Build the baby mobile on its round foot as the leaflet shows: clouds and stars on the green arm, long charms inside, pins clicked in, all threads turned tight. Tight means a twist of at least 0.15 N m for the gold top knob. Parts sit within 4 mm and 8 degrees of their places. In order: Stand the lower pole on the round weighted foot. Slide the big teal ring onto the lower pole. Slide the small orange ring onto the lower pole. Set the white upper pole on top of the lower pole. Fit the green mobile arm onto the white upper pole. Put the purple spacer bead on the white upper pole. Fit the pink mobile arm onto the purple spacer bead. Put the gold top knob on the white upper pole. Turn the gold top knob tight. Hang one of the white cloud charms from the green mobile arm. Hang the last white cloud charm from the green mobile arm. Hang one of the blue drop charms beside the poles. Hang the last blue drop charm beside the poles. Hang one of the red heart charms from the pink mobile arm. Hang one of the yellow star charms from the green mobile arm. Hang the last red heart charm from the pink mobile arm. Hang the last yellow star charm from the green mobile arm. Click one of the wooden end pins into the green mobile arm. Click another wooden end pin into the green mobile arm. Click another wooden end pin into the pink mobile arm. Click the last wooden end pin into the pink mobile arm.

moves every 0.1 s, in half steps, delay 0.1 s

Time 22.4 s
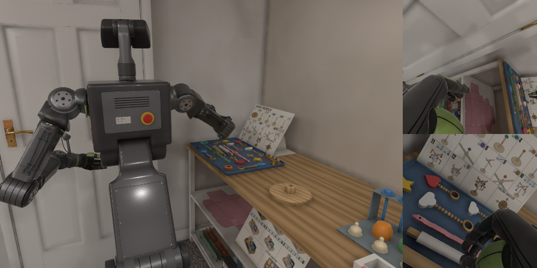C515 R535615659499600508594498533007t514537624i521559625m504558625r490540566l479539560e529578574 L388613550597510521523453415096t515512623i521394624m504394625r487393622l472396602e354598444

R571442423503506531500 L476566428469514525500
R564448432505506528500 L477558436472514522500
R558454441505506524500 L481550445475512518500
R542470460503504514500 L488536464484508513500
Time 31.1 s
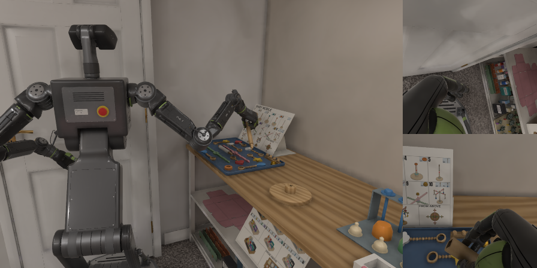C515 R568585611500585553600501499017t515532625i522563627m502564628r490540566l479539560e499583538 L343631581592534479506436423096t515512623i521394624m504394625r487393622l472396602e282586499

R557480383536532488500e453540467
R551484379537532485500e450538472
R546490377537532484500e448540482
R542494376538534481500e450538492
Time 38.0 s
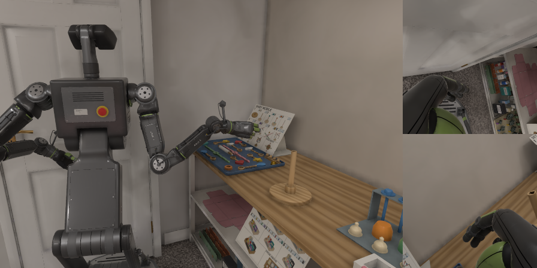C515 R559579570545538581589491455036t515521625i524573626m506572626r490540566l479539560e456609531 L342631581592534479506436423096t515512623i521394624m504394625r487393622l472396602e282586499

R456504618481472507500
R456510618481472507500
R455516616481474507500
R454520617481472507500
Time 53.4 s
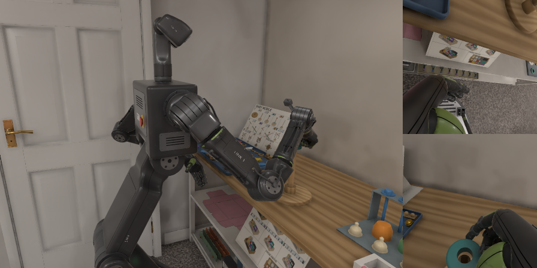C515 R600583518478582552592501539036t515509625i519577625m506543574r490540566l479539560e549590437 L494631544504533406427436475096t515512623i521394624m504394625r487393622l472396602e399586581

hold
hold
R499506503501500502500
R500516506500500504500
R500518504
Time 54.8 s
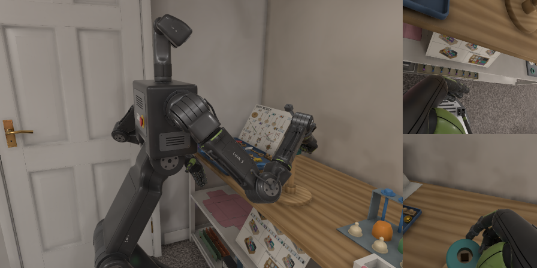C515 R600589519476582552592503539036t515509625i519577625m506543574r490540566l479539560e547592437 L494631544504533406427436475096t515512623i521394624m504394625r487393622l472396602e399586581

R497552497
R497552499
R499552498
R499552498
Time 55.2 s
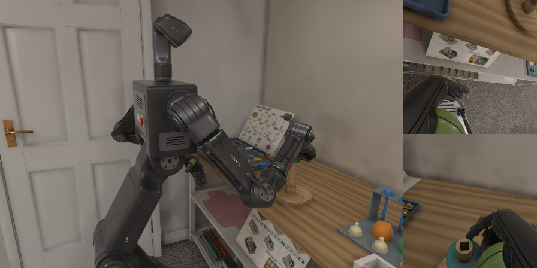C515 R600599519476582552592503539036t515509625i519577625m506543574r490540566l479539560e542596435 L494631544504533406427436475096t515512623i521394624m504394625r487393622l472396602e399586581

R497552499
R497552499
R497552499
R498552501
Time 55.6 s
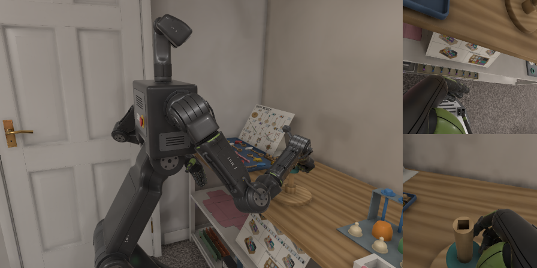C515 R600611519476582552592503539036t515509625i519577625m506543574r490540566l479539560e538599434 L494631544504533406427436475096t515512623i521394624m504394625r487393622l472396602e399586581

R498552501
R499550498
R499540498498500501500
R499526498
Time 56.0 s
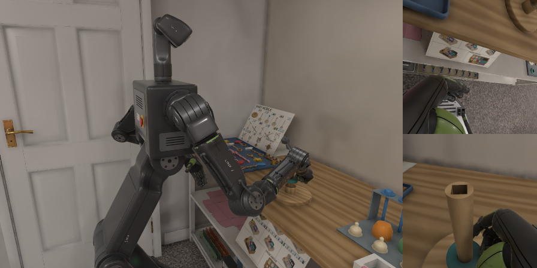C515 R600623519476582552592503539036t515509625i519577625m506543574r490540566l479539560e534602434 L494631544504533406427436475096t515512623i521394624m504394625r487393622l472396602e399586581

R499514498
hold
R497498499
hold
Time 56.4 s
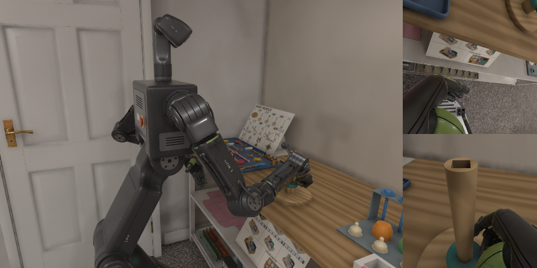C515 R600627519475582551592503539036t515509625i519577625m506543574r490540566l479539560e533602435 L494631544504533406427436475096t515512623i521394624m504394625r487393622l472396602e399586581

Rt500506500i501501500
Rt500502500
Rt500499500i500501500
Rt500496500i499501500
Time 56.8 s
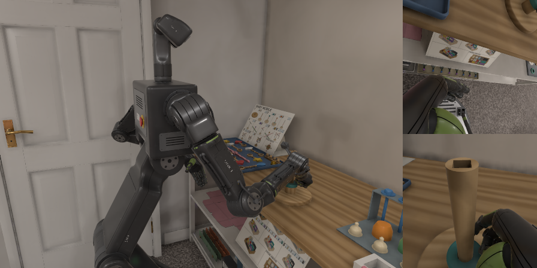C515 R600627519475582551592503539037t514510625i520580625m506543574r490540566l479539560e533602434 L494631544504533406427436475096t515512623i521394624m504394625r487393622l472396602e399586581

Rt501494500i500503500
Rt501493500i498509500
Rt501498500i497508500
R501494497i496505500
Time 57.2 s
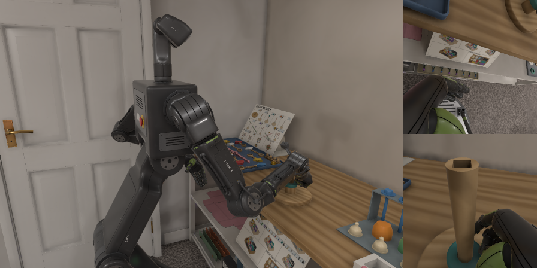C515 R600627519475582551592503539047t515503625i519586626m506543574r490540566l479539560e533602434 L494631544504533406427436475096t515512623i521394624m504394625r487393622l472396602e399586581

R507476484t500501500
R512454471
R517436455502500499500
R512426442504500500500e510486466
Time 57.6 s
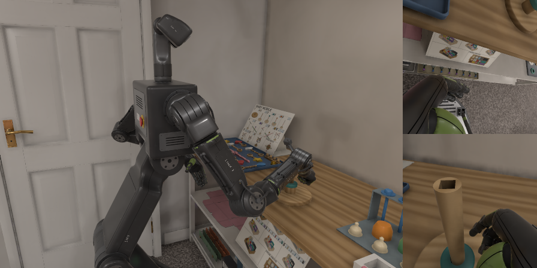C515 R602620515476582551592503539047t515504625i516589626m506543574r490540566l479539560e535601432 L494631544504533406427436475096t515512623i521394624m504394625r487393622l472396602e399586581

R483438423516506502500
R451456408526510505500
R435466399532512505500
R428470397534514506500
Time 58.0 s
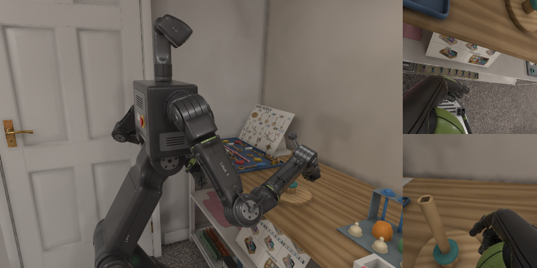C515 R597608498478574563594500534047t515504625i516589626m506543574r490540566l479539560e529601420 L494631544504533406427436475096t515512623i521394624m504394625r487393622l472396602e399586581

R426474400535514508500
R430476405533512507500e376502448
R441480420527510504500
R455486440521508505500
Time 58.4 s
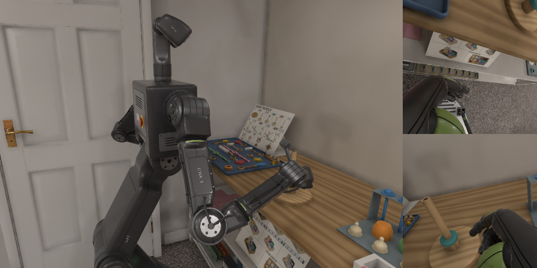C515 R582602477483556581597496523047t515504625i516589626m506543574r490540566l479539560e504602404 L493631543504534406427436475096t515512623i521394624m504394625r487393622l472396602e399586581

R477494468512504504500
R494500490
R502500499
hold
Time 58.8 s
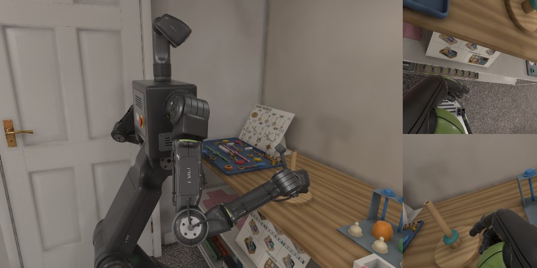C515 R577600471484549586598496520047t515504625i516589626m506543574r490540566l479539560e493602401 L493631543504534406427436474096t515512623i521394624m504394625r487393622l472396602e399586581

hold
hold
R501500502
R501502504
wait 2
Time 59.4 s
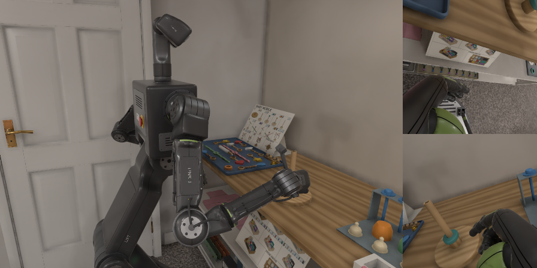C515 R577601472484549586598496521047t515504625i516589626m506543574r490540566l479539560e493602402 L493631543504534406427436474096t515512623i521394624m504394625r487393622l472396602e399586581

hold
Lm500501500
Li498500500m500515500r500508501l500501501
Li496500500m500547485r500538496l502520507
Li495500500m501554465r502562471l505552498
Lm502539454r502551450l507561471
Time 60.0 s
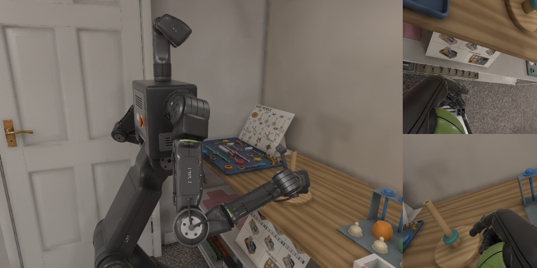C515 R577601472484549586598496521047t515504625i516589626m506543574r490540566l479539560e493602402 L493631543504534406427436474085t515512623i518394624m504430617r487422620l473410608e399586581

Li498500500m502516466r503524453l505539452
Lr501504475l502512465
Ll500499484
Lr500500498
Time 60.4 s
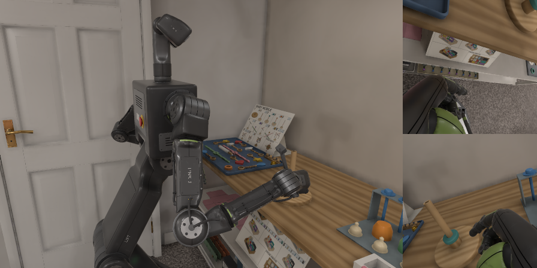C515 R577601472484549586598496521047t515504625i516589626m506543574r490540566l479539560e493602402 L493631543504534406427436474072t515512623i515395624m506456575r490460568l479462564e399586581

L508486514504508494500t500489501i500511501r500500499l500499497
L523462536513522484500i500511502
L540444557520534475500t500486501i500514501
L554434571527540470500t500488500i500512500
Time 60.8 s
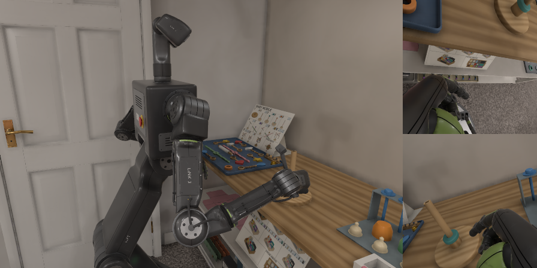C515 R577601472484549586598496521047t515504625i516589626m506543574r490540566l479539560e493602402 L496626548496540408420444479056t515502624i515405625m506457575r490460566l478461560e401585585

L565438578530540467500t500489500i500511500
L574450579530538467500t500489500i500509500m500500499r500500499l501500499
L578468579530536467500t500496500i500502500l501500500
L582486582528532468500t501487499i501514499m500500498l500500499
